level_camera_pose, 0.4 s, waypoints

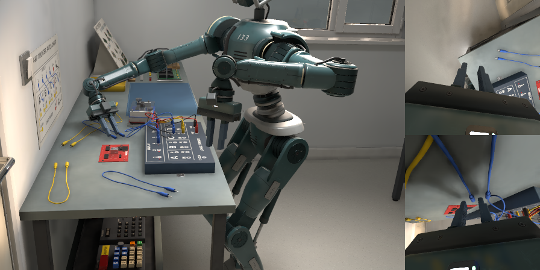R -328 604 1556, 49 70 -52, 72 1 70, 26. L 51 443 1080, -7 99 -13, -84 1 54, 26. Base. Camera 628, 1 36 93, 100 -4 0
R418651639549570448572501570026 L513611520493599487416501554026 B500500500

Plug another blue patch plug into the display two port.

R418654639549570448572501570026
